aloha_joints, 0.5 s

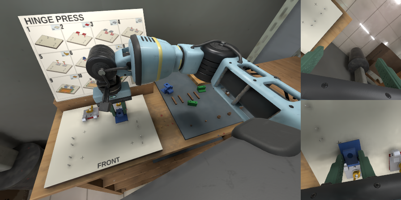R joints 119 18 -86 97 -90 94 -94, 487 -33 66, 0 0 -100, 13 99 0, 30. L joints 153 63 -94 117 -64 107 -99, 399 308 241, -1 0 -100, -42 91 0, 110. Torso joints 374. Base. Head -25 48. Camera 197 -33 424, 61 -28 -74, -42 -91 0
[2.669, 1.106, -1.635, 2.037, -1.114, 1.860, -1.721, 1.00, 2.076, 0.318, -1.504, 1.684, -1.568, 1.633, -1.648, 0.28, 0.374, 0.000, 0.000, 0.000, -0.435, 0.838]

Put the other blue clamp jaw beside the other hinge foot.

[2.669, 1.106, -1.635, 2.038, -1.114, 1.860, -1.721, 1.00, 2.102, 0.319, -1.483, 1.683, -1.540, 1.659, -1.639, 0.30, 0.374, 0.000, 0.000, 0.000, -0.435, 0.838]
